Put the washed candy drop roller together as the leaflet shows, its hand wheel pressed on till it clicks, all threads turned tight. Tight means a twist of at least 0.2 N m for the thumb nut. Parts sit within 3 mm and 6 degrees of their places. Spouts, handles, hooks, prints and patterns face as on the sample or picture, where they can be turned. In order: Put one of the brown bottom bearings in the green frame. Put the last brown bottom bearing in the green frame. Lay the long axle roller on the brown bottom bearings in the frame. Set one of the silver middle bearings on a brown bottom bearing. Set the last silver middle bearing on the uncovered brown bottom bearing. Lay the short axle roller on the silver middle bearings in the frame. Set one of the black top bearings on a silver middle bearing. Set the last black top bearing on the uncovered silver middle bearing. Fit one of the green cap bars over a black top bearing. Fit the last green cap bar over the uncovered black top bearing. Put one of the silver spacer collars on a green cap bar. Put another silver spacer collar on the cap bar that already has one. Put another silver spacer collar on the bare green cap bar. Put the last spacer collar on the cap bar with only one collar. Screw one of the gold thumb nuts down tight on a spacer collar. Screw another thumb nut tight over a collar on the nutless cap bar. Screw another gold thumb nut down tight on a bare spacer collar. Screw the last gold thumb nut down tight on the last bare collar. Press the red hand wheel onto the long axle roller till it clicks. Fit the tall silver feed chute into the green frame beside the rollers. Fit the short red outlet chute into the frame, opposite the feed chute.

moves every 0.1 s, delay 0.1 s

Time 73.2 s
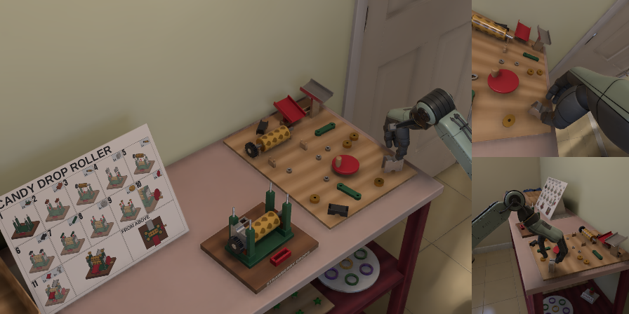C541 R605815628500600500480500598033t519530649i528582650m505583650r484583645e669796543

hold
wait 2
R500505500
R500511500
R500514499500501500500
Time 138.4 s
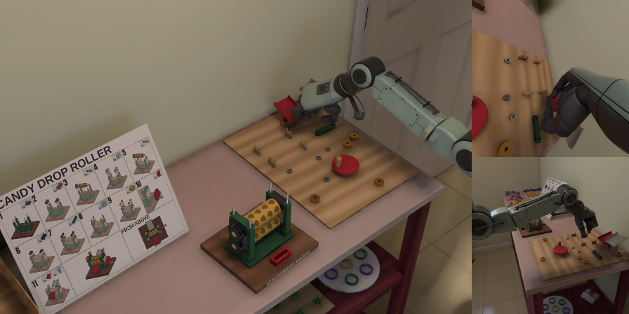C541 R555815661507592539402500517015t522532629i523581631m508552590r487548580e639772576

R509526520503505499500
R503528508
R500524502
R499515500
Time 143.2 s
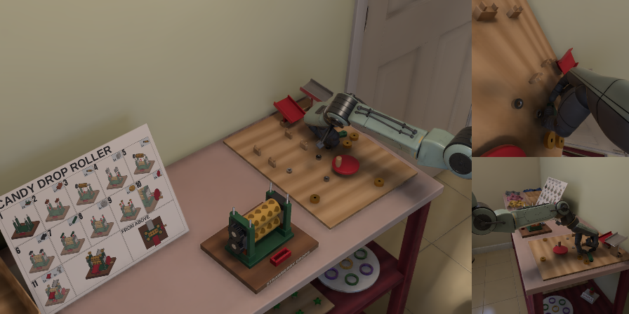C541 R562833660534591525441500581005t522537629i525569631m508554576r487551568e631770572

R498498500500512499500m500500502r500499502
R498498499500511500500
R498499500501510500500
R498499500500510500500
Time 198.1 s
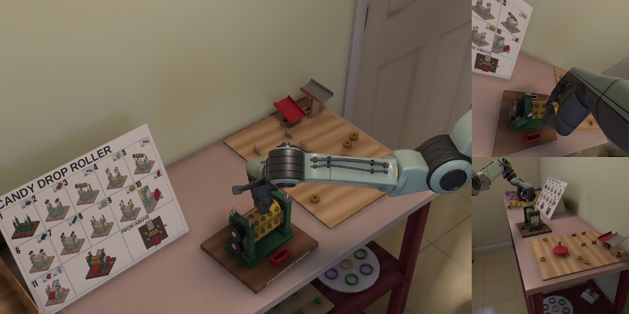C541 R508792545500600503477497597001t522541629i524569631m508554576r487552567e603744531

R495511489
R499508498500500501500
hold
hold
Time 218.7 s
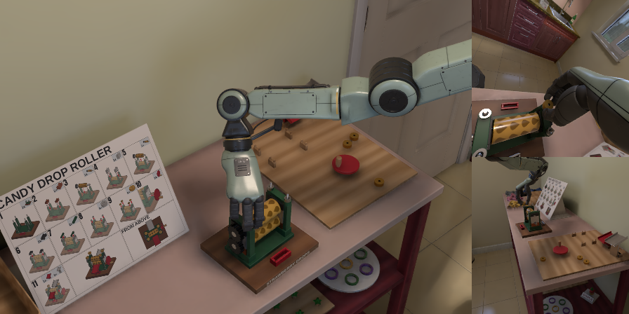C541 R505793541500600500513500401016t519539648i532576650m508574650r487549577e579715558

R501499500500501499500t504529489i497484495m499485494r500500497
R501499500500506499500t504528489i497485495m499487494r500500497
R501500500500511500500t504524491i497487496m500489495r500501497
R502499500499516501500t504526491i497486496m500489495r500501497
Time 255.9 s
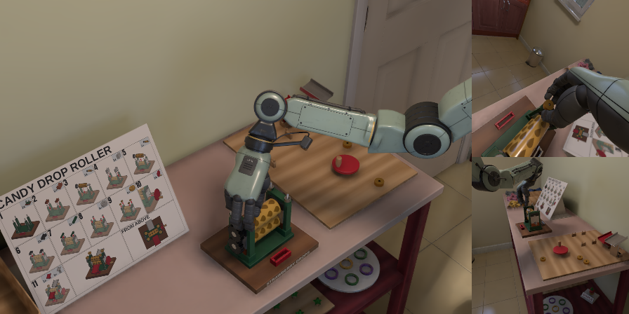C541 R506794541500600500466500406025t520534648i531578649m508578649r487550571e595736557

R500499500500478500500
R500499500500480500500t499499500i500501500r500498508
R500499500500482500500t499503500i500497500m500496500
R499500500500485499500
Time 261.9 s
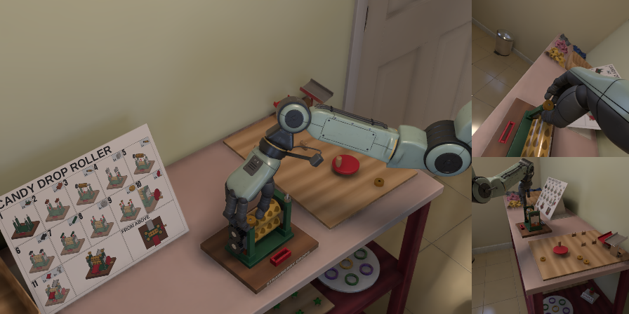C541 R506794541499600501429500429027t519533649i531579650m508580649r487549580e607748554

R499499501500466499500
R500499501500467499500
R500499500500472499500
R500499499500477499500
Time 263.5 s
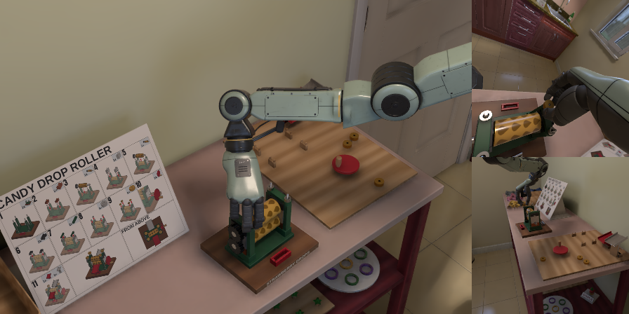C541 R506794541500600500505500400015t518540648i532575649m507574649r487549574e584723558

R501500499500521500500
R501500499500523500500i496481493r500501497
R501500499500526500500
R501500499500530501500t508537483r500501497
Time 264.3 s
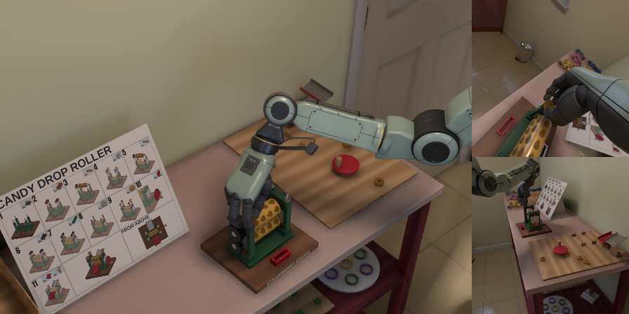C541 R507794540501600500430500428014t517540648i532573649m506575649r486551568e610750553

R499500500500533501500
R499500500501530501500
R499499501501523500500
R499500502500516500500t512537483m500479490r500501499
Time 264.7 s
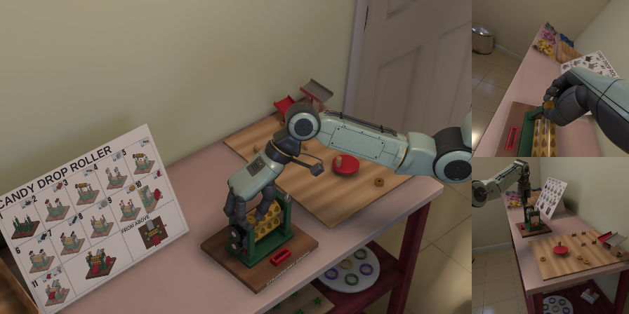C541 R507794540500600500406500467014t515541647i532572649m507577650r486551568e618755548

R499500502500508500500
hold
Rt514537483
hold
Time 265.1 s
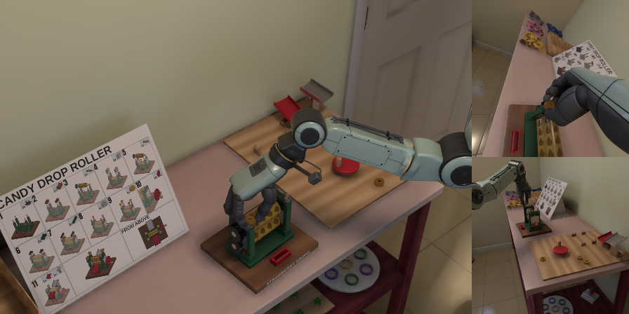C541 R507794540500600500403500476014t514541647i532571649m506576650r486552567e619756548

R499499503500503500500
R499500503500511500500
R499500503500518499500
R499499503501521499500
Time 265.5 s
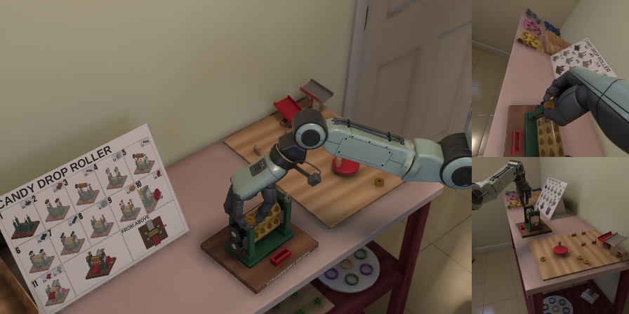C541 R507794539500600499401499487014t516541648i532572649m506576650r486552567e620756546

R499500503501519500500t514537483i495483493
R499500503500511500500
hold
hold
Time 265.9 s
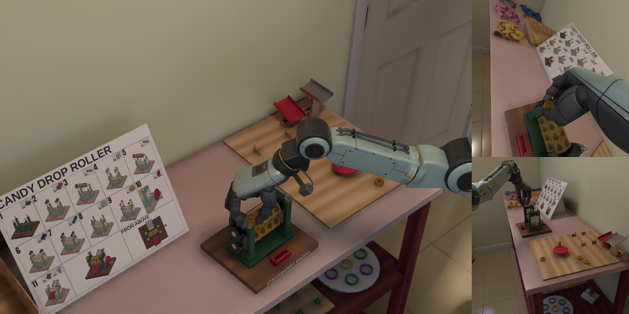C541 R506794540500600500400500507014t517540648i531574650m506574649r486552567e621757544

Rt513538482i496479492m501484492
R500500501501503500500
R500500501501508500500
R500500500500512499500
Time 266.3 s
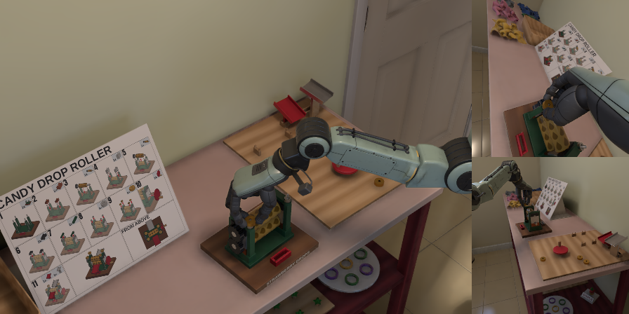C541 R506794540499600500401499510014t518540648i533574650m508573648r486552567e621757544

R500500500500514499500
R500500500500513500500
hold
hold
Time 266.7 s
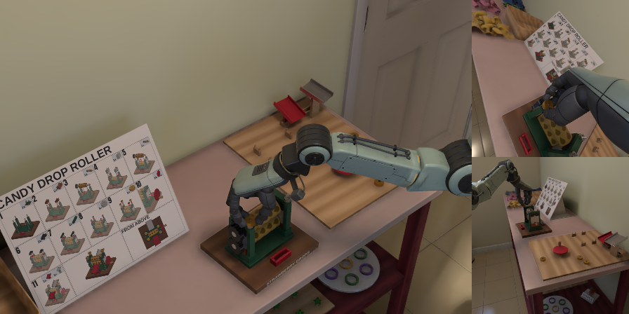C541 R507794540500600500404500527014t516541648i533574650m508574649r486552567e621757542

Rt515534486i495480492m499484493
Rt507516495i497491497m500493497
Rt499500500i499500500m501500500
Rt500499500i500501500m500501500
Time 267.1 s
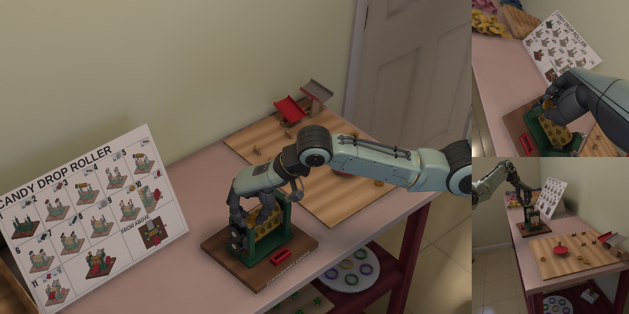C541 R506794540500600500404500527016t515539648i533574650m508575649r486552567e621757542

R500500501i500501500
Rt501500500i500501500m500501500
R500500500500501500500t501499500i500501500m500502500
Rt501497500i500504500m500504500
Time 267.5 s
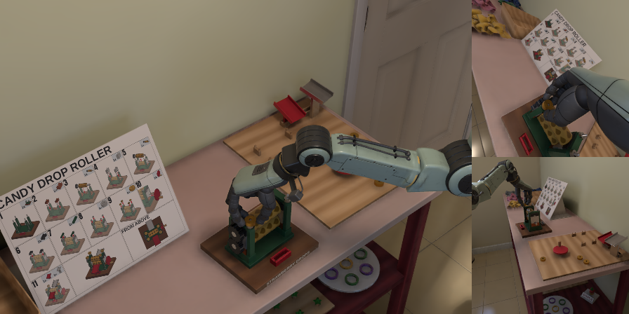C541 R506794540500600500404500529020t515537648i534577650m508577649r486552567e620756542

Rt501496499i500504499m500503500
Ri500502500m500501500
Rt502498500i499500500r500498505
R501495500t503499501i498499500r500497508
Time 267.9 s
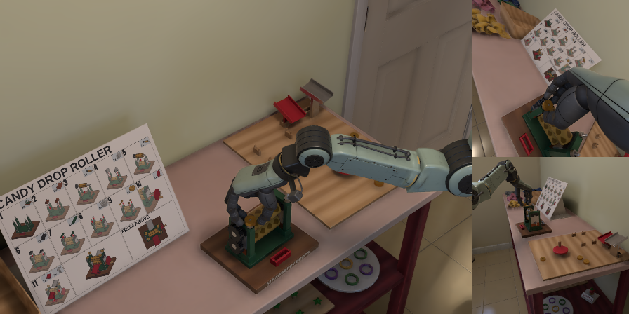C541 R506794540500600500404500529027t516534647i533580650m508579649r486551568e620756542

R501487500t503498501i497500500m500502501r500497511
R506482505500499500500t502499501m500501501r500499507
R514481512500497500500r500500504
R526487521500495499500
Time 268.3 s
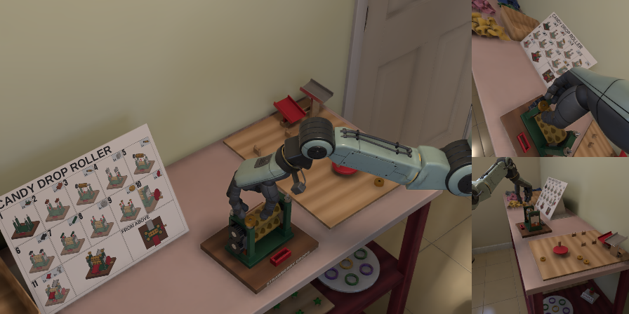C541 R511787544499600500403499526029t519532649i530580650m508580650r487548579e622757543

R535495529500493499500r500500501
R539499533500492500500
R540498533500492500500
R540499532500492499500
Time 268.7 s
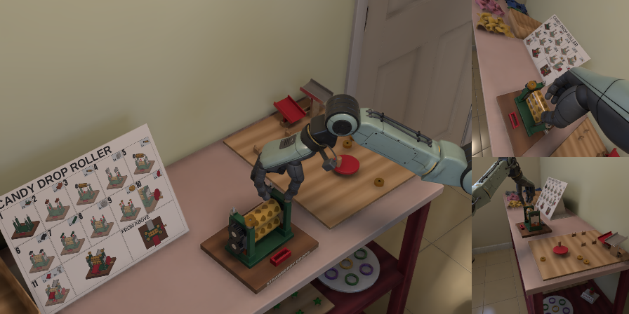C541 R526785556499600500401499515029t519532649i530580650m508580650r487548580e635763548

R539501532500492499500
R538507532500492499500
R538513532500493499500
R538517531500493499500
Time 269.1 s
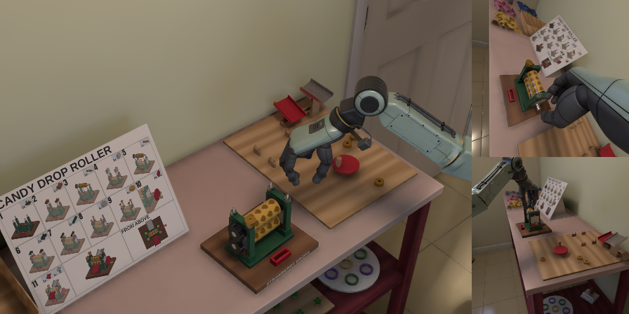C541 R543788571499600500400499503029t519532649i530580650m508580650r487548580e649766551

R537520530500493499500
R535523529500493499500
R534525528500493500500
R533525528501493500500
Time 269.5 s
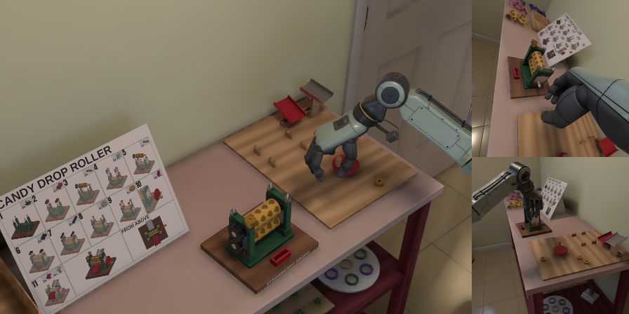C541 R559798584499600499400499492029t519532649i530580650m508580650r487548580e660768550

R534525528501494499500
R535524529500494499500
R535523529500493499500
R535523529501493499500
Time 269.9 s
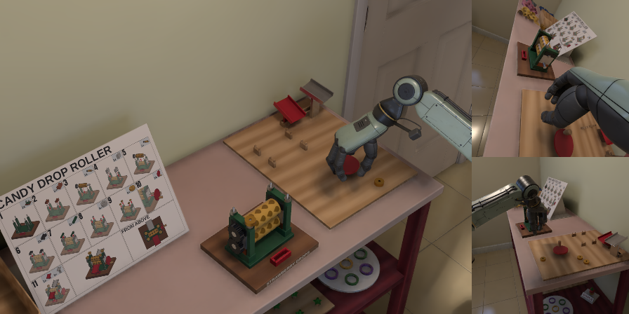C541 R575809597499600499402499482029t519532649i530580650m508580650r487548580e664768548

R534523528501493499500
R533522527500493499500
R531521526501494499500
R525517520501495499500
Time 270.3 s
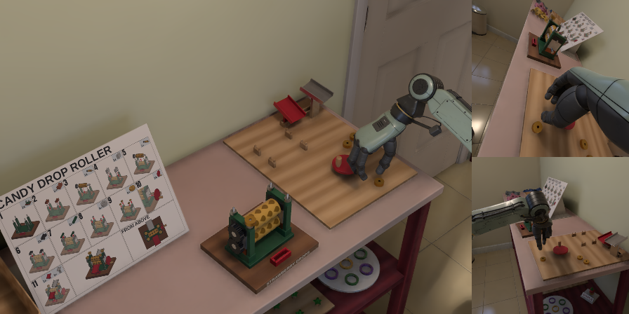C541 R589819609499600500404499472029t519532649i530580650m508580650r487548580e664768551

R516511513500497499500
R508506507500498499500
R503502503
hold
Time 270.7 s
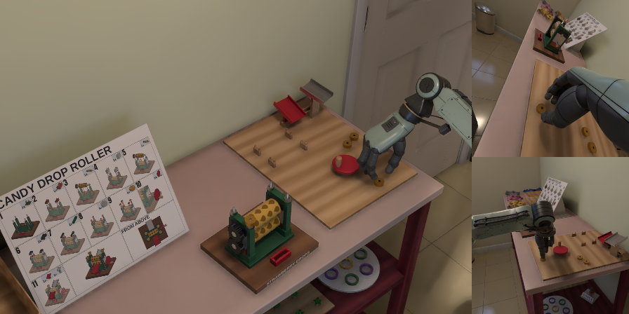C541 R594822613499600499405499468029t519532649i530580650m508580650r487548580e663768553

hold
hold
hold
hold
R500505498
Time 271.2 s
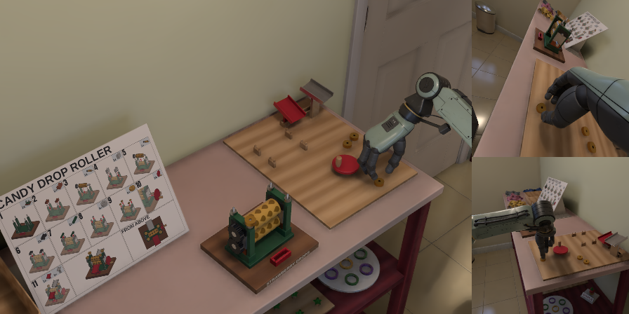C541 R594822613500600500405500468029t519532649i530580650m508580650r487548580e663768553

R500509497501500500500
R501512497
R501512498
R500511499
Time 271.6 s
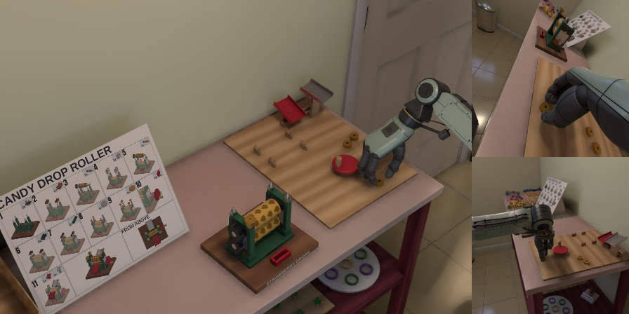C541 R594827612500600500405500468029t519532649i530580650m508580650r487548580e664768551

R500509500
R500506500
hold
hold
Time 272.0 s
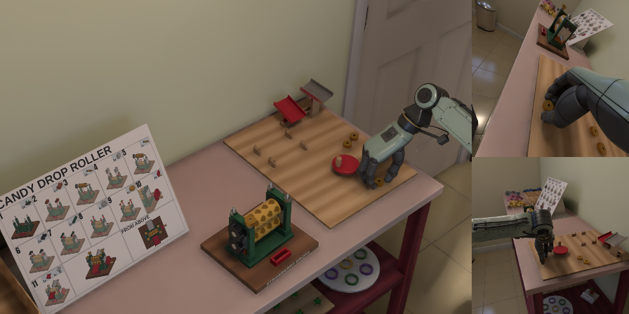C541 R594830612500600501405500468029t519532649i530580650m508580650r487548580e664768552

Rt500504500i500497500m500496500
Rt500508500i500494500m500493500
Rt500511500i500491500m500490500
Rt500506500i500495500m500494500
Rt501509497i500497499m500497498
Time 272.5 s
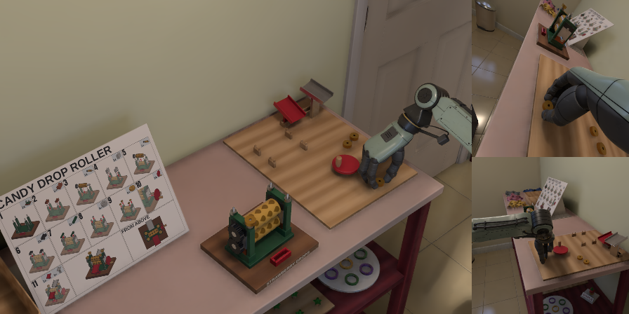C541 R594829612500600501405500468019t519536650i531575651m508574651r487548580e664768551

Rt503524491i498491496m499491494r500500497
Rt505538483i497484493m499484491r500500496
Rt505539482i497481492m499482491
R500497500t505538483i497479492m499481491r500500497
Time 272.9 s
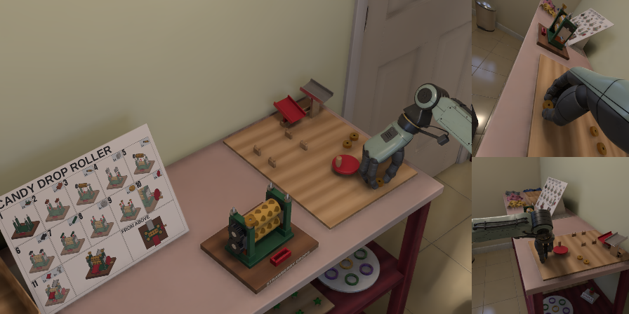C541 R594830612500600500405500468016t520540648i531576650m508574649r487548576e664768551

R500491500i497478492r500500497
R496486497500498500500i496477492r500500497
R489482492500495500500m500483492r500501497
R479479485500490500500r500501497
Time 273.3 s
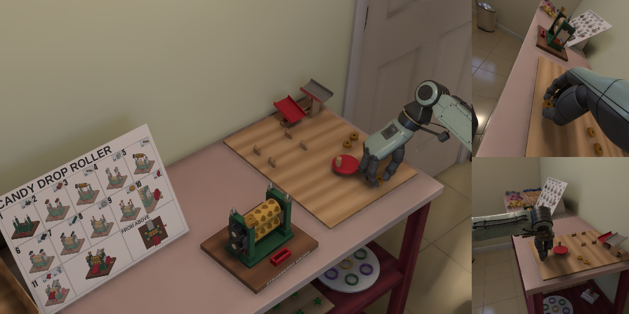C541 R593825611500600501406500466014t520541648i532576650m507572649r487549573e663768552

R468477478500485500500
R463477473499482500500t503537483r500501497
R461476471499481500500
R461476472499481500500
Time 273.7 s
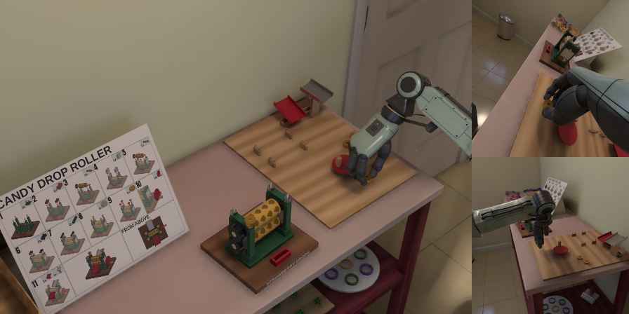C541 R579815600500600501417501445014t521541648i532576650m507572649r486550569e656767557

R462475472499481500500i495477491r500502499
R462475472499481500500
R462476472499481500500
R462476472499482501500
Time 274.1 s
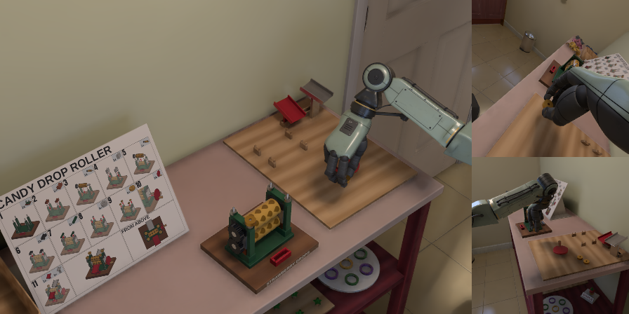C541 R562804588501600501436501423014t521540648i531576650m507571649r486552568e642763564

R461474472499482501500
R462473472499482500500t502536484m500484493
R463473472499482500500
R465476474499483500500
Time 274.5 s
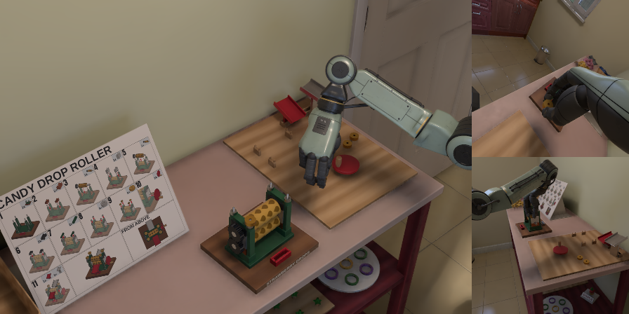C541 R545793575501600501460501408014t520540648i531576650m506571649r486552568e624756567

R467482476500484501500
R471489479500486501500
R475496482499488500500
R482503487499491500500
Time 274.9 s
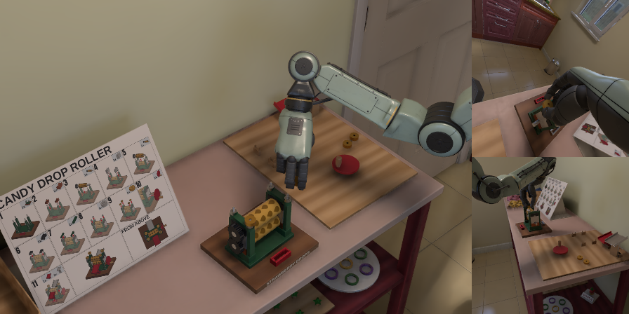C541 R531786564501600501483501401014t520540648i531576650m506571649r486552568e608746566

R492511494500496501500t501536483i497476490
R498511499500499501500
R501505500
hold
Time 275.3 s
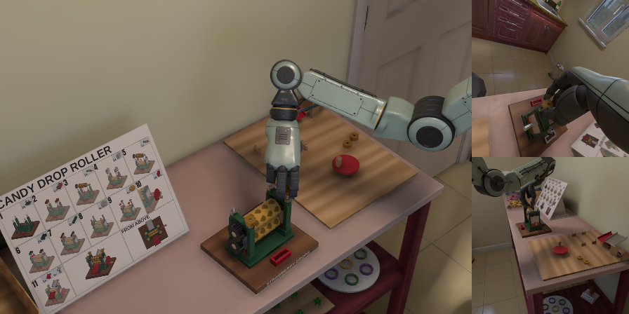C541 R528790562501600500490500401014t518541648i532575650m506572650r486552568e606745566

R500500500t503530488i495481493m501486493r500500499
Rt502525491i496483494m502489494
R500500500t503525491
Rm500489495
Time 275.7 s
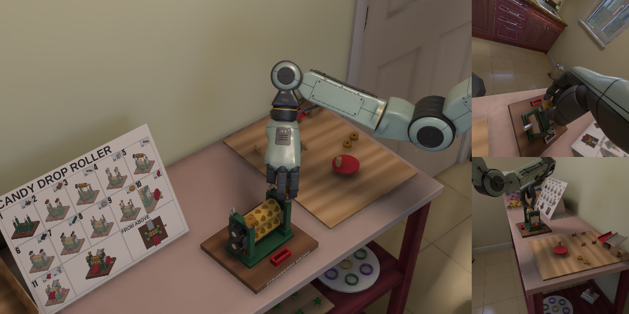C541 R528790562500600500490500401015t517540648i532575650m508572649r486552567e606745566

hold
hold
hold
R500502500
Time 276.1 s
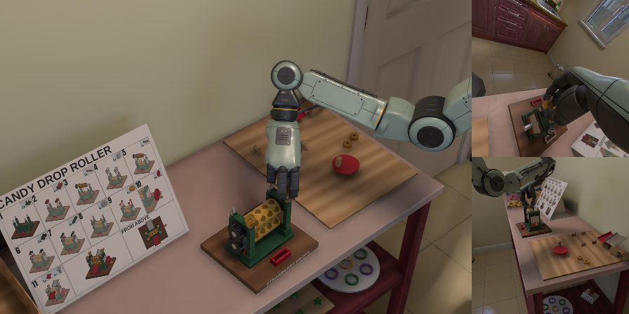C541 R528790562500600500490500401014t517540648i532575650m507572649r486552567e606745566

R500504501t505526491
R501505501
R500504500
R500502500
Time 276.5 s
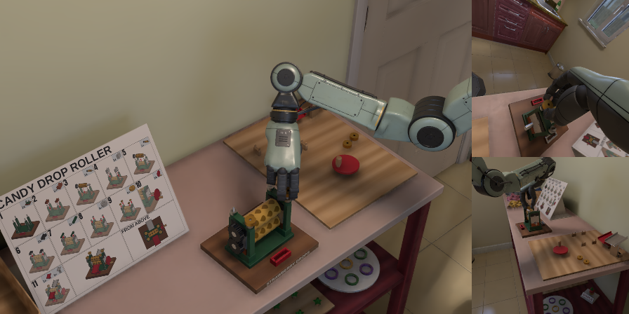C541 R528792562500600500490500401015t517540648i532575650m507572649r486552567e606745566

hold
R500500500
hold
Rt506526490i495482493
R501502500
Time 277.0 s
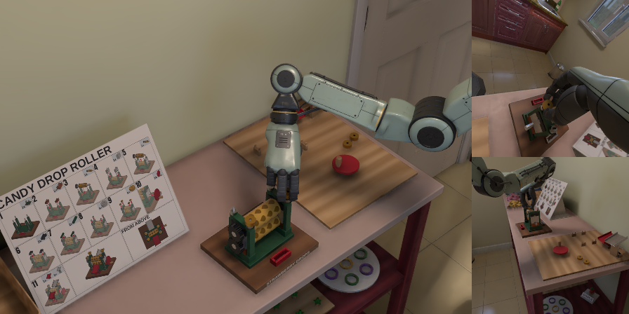C541 R528792562500600500490500401015t517540648i532575650m507572649r486552567e606745566

R501504500500501500500t505524491i496484494m501491496
R501503500500507500500t504521493i497485495m501493497
R502501500500514500500
R503501500500524500500t504523492
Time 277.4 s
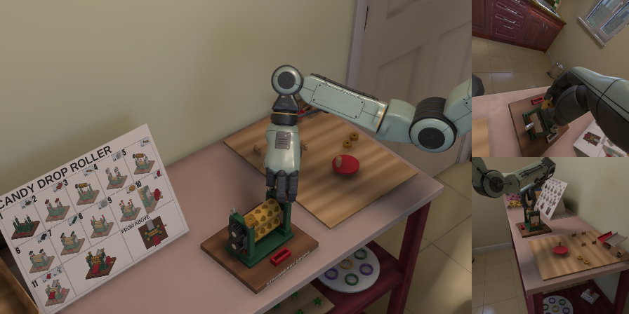C541 R528793562500600500482500402016t519539648i531575650m508572649r486552567e609748565

R503501500500532500500
R503501499500535500500t504522493i498486495m500494498
R502501499500536500500t504521494
R502501499500536500500t504520494i497485495
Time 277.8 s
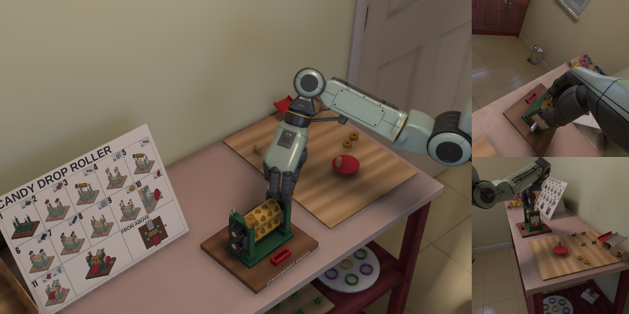C541 R528793562500600500439500421016t518539648i531575649m508572649r486552567e623756561

R502501499500535500500m500494498
R502502498500535500500t504519494i497487496m500495498
R502502498501536500500t504518494i498488496
R502501498501535500500m501496498
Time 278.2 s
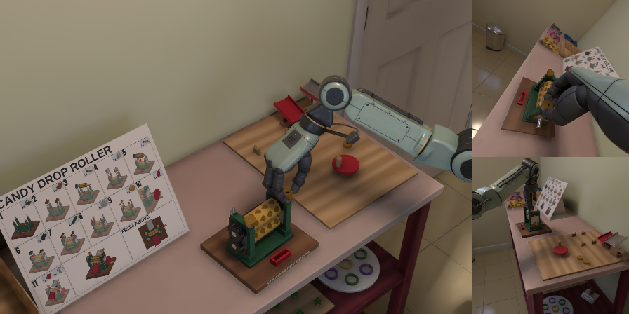C541 R528793562501600500407500464016t518538649i531575650m508572649r486552567e634762554

R501501498500534501500t504517495
R501501498500534501500t504518495i497486496m500494498
R501501497500533500500t505521493i497486495
R500501497501533499500
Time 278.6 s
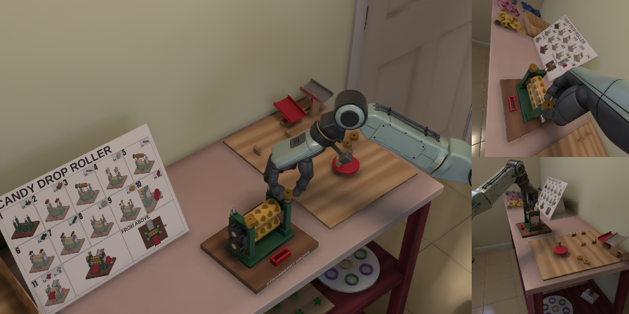C541 R529793562500600500402500522016t518539648i531576650m508572649r486552567e640764549

R500501498501533499500t505520493
R500501498500534500500t505519494
R499501498500535500500t505520493m501494497
R499501498501535500500
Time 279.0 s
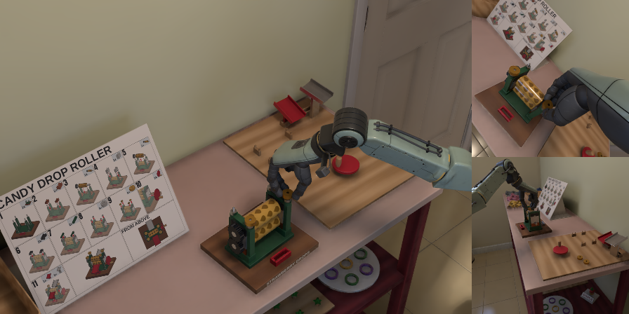C541 R529793562500600500422500562016t519539648i531576650m507572649r486552567e636763545

R499501498501536500500t504522493i497485495m500493497
R498501498500536499500t504523493i497484495
R498501498500536499500t504524492
R498501498500530500500t503512497i499492498m500496499
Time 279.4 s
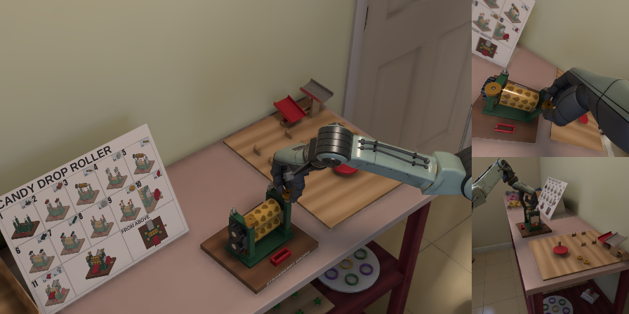C541 R529793561500600500466500594016t518539648i530575650m508572649r486552567e624758541

R498501499500522500500t501500500i501500500m501500500
R499501499500509499500t501499500i500501500m501500500
R499501499500494499500t501499500m501501500
R499501499500481500500t501499500i499501500
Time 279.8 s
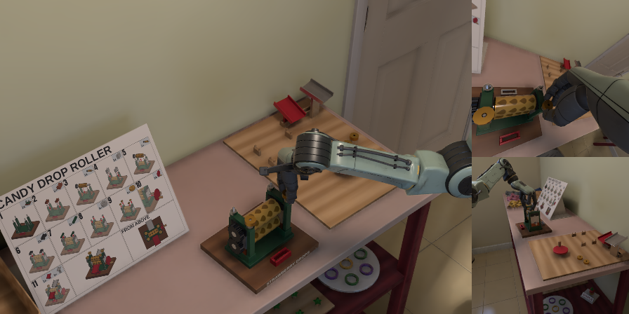C541 R529793561500600500489500599019t518537649i531578650m508574650r486552567e620756540

R499500500500471500500t501499500m500501500
R499500500500466500500t501497499i500502499m500502499
R500500500500465500500i500502499m500502499
R500501500499465500500t500498500
